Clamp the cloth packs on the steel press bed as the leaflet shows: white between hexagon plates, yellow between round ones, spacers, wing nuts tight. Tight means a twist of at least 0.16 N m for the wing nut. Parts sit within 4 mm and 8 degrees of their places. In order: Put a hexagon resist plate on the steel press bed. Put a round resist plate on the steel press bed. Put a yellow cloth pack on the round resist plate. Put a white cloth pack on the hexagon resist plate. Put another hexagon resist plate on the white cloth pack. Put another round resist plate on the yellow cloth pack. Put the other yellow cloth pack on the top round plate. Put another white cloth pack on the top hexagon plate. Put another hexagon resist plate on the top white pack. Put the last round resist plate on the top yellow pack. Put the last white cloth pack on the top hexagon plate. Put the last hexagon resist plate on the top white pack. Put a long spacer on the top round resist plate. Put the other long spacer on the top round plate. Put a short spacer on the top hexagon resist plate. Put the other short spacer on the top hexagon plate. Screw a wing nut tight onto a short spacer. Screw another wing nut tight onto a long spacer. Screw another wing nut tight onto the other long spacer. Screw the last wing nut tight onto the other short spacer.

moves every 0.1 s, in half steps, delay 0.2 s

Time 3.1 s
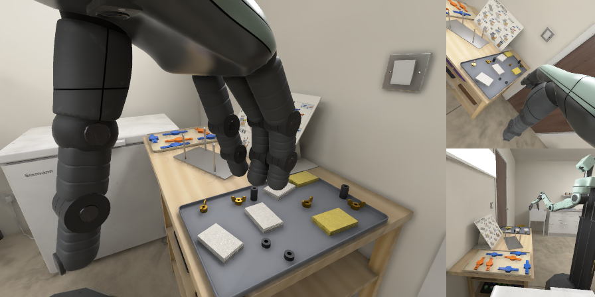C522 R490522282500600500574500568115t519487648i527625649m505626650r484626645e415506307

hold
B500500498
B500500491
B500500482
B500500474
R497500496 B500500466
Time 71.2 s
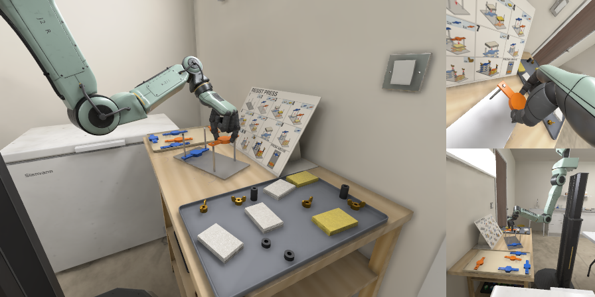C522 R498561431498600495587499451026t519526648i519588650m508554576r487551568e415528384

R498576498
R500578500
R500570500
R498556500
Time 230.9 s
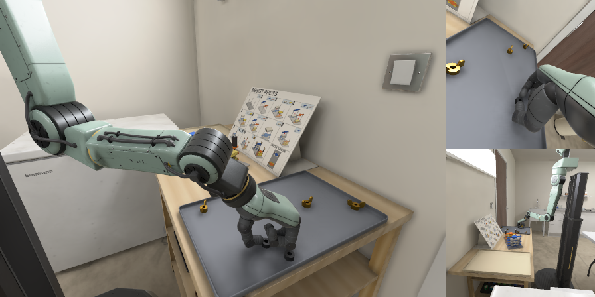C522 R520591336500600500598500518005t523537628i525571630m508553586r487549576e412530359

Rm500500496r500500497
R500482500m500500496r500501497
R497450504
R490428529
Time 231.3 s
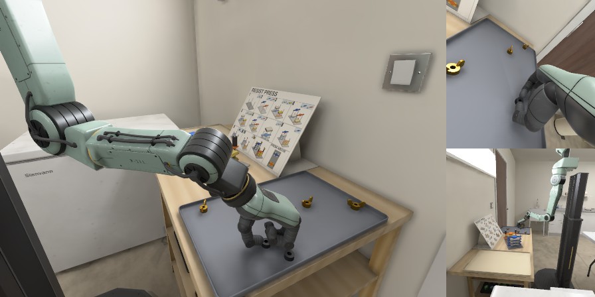C522 R520591336500600500598500518005t522537629i524570631m508553581r487549573e412530359

R481424565500500500500t501504498m500501499r500501498
R472436596
R464452615
R461464623
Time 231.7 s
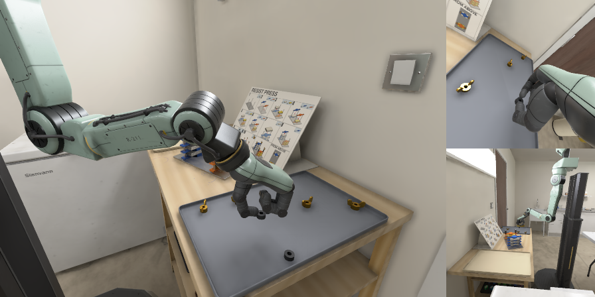C522 R518577342501600500598500518005t522538629i524570631m508553579r487550570e409530361

R459466622
R456468618
R454468613
R451470608
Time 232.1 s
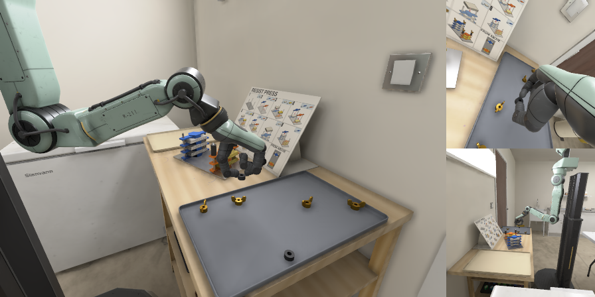C522 R508567371501600499598500518005t522538629i524570631m508554578r487550569e397531365

R451474602
R452476596
R451484592
R447492589
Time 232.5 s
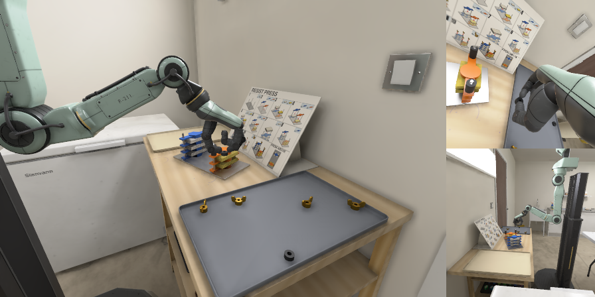C522 R497560394501600499598500517005t522538629i524570631m508554578r487550569e390531363

R445496589
R442500586
R440502584
R440502582
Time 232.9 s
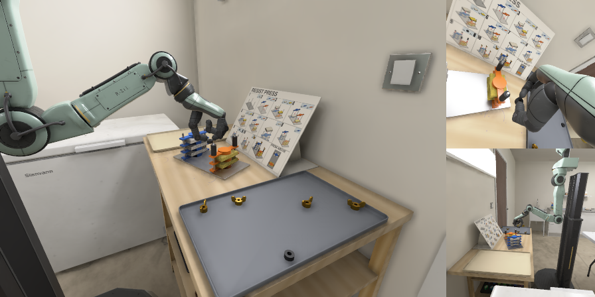C522 R485558413501600499598499517005t522538629i524570631m508554578r487550569e389530360

R439502581
R437504581
R434504583
R437504579
